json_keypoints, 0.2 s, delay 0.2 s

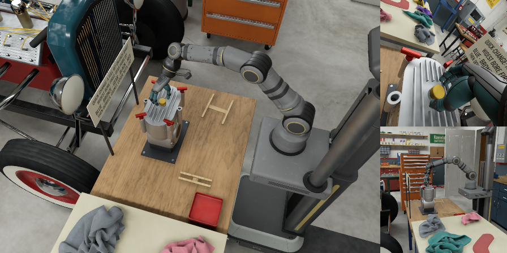R 601 3 1021, -9 6 -99, 64 77 -1, 42, tips 12 12 105, 20 67 105, 6 67 106. Base. Camera 262 759 2028, 16 -54 -83, -96 -29 1
{"arm": {"points": [611.2, -4.8, 1140.3, 580.7, -21.2, 1021.2, 620.5, 26.7, 1020.7], "thumb": [12.1, 12.0, 104.7], "index": [20.3, 66.9, 105.4], "middle": [5.6, 66.7, 105.7]}, "base": [0.0, 0.0, 0.000]}

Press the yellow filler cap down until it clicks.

{"arm": {"points": [613.4, 13.5, 1154.0, 593.1, -6.2, 1033.0, 634.2, 43.4, 1035.2], "thumb": [12.2, 10.7, 104.6], "index": [20.3, 67.9, 105.4], "middle": [5.7, 67.6, 105.7]}, "base": [-0.1, 0.0, 0.000]}
